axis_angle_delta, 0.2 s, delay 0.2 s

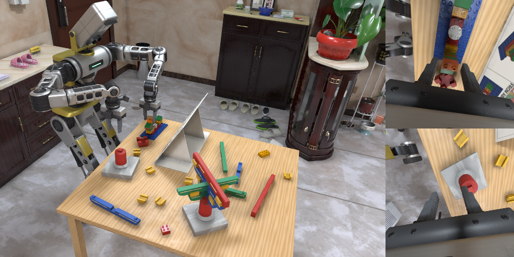R 400 -250 202, 0 0 -100, 100 4 0, 48. L 420 52 112, 0 0 -100, 100 4 0, 48. Base. Camera 1211 -1275 1011, -31 79 -52, 91 40 7

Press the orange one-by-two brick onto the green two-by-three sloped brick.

right position: 0.0 0.0 0.0
left position: -0.6 4.4 6.5; rotation: -0.81 -0.51 -0.31 0.1; gripper: 8.1
base: 0.0 0.0 0.0
